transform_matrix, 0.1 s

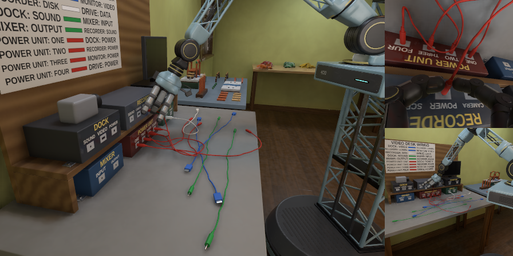R 888 -41 138, 50 10 -86, 2 99 13, 11, tips 0 -18 158, 30 125 157, 0 15 160, -30 124 157. Camera 847 884 421, -12 -93 -35, -99 12 2
matrix: -0.867 0.020 0.498 0.888 0.081 0.992 0.101 -0.041 -0.492 0.128 -0.861 0.138; gripper: 0.011; thumb: 0.000 -0.018 0.158; index: 0.030 0.125 0.157; middle: 0.000 0.015 0.160; ring: -0.030 0.124 0.157

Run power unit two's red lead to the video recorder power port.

matrix: -0.865 0.013 0.501 0.889 0.073 0.992 0.102 -0.042 -0.496 0.125 -0.860 0.138; gripper: 0.007; thumb: 0.000 -0.016 0.157; middle: 0.000 0.010 0.158; ring: -0.030 0.123 0.158
